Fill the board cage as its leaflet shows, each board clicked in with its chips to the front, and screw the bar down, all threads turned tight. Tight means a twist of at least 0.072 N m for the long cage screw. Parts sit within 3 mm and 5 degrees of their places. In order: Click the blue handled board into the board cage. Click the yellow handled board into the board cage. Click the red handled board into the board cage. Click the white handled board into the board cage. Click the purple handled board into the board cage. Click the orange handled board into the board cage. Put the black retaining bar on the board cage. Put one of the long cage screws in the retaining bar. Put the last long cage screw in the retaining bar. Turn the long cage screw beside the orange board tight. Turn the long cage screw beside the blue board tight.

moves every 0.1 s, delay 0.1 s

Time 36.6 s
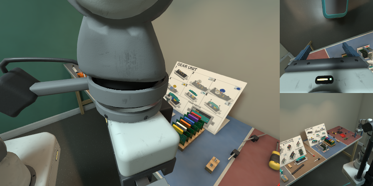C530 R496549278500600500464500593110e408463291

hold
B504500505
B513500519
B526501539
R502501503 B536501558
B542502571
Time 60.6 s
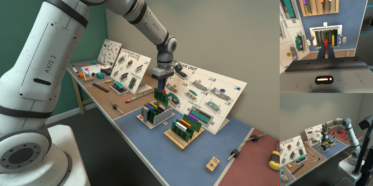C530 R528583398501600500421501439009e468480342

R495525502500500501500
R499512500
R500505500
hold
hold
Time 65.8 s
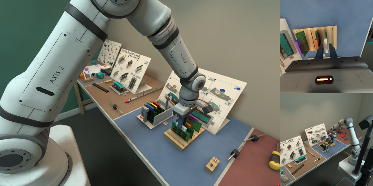C530 R551606360503600502421503439019e484486330

hold
hold
R500500500500500500481
hold
hold
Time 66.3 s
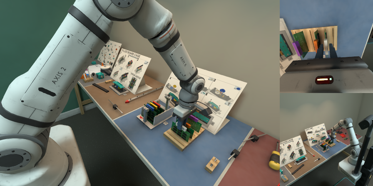C530 R551608360503600502421503439018e486487331

hold
hold
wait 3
R500493500
R500484500
R499470500
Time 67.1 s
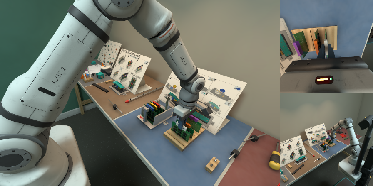C530 R551606360502600502421503439009e485487331

R499459500
R499446502
R497440507
R487453526
R476474547500500501500
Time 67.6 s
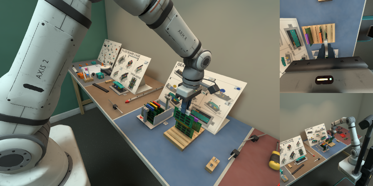C530 R550582362503600502421504439009e475479327

R470492561499500502500
R469498563
R469501563499500501500
R469505560
R477520546500500501500
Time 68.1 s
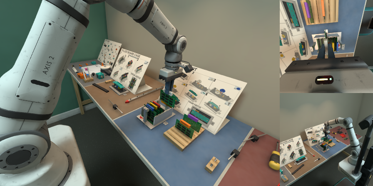C530 R535578393501600500421501439009e470479338

R486533527
R495534511
R498524504
R499511500
hold
